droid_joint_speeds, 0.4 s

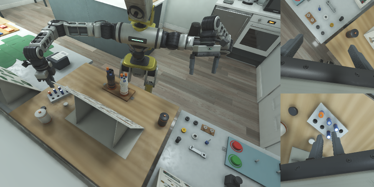R joints 99 71 -97 88 93 -93 -92, 443 -433 110, -1 0 -100, -94 -33 1, 22. L joints 135 85 -89 127 -85 110 -121, 337 373 304, 45 16 -88, 34 -94 0, 110. Torso joints 377. Base. Camera 901 140 704, -65 -7 -75, -19 98 7

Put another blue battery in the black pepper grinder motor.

[-0.15, -0.08, -0.02, -0.40, -0.02, 0.15, -0.24, 0.80, 0.00, 0.00, 0.00, 0.00, 0.00, 0.00, 0.00, 0.00, 0.000, 0.000, 0.000, 0.000]
